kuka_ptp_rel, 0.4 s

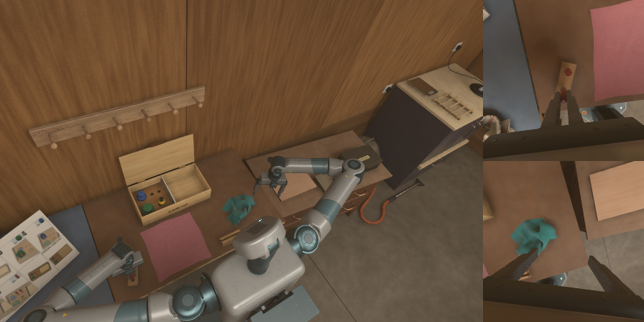R joints 112 74 -124 128 -93 76 -101, 440 -404 161, 0 0 -100, -45 -89 0, 128. L joints 90 73 -115 135 72 -73 65, 391 365 83, 0 0 -100, 0 -100 0, 15. Torso joints 750. Base. Camera -151 355 1537, 47 -42 -77, -51 -85 14

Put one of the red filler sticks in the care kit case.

R: PTP_REL {A1 0.12, A2 -0.13, A3 -0.08, A4 -0.21, A5 0.19, A6 -0.01, A7 -0.13}
L: PTP_REL {A1 9.08, A2 -3.09, A3 4.54, A4 -0.95, A5 12.14, A6 -6.65, A7 -0.26}
L: GRIP(8.8)
SET_torso({t1 -1.0})
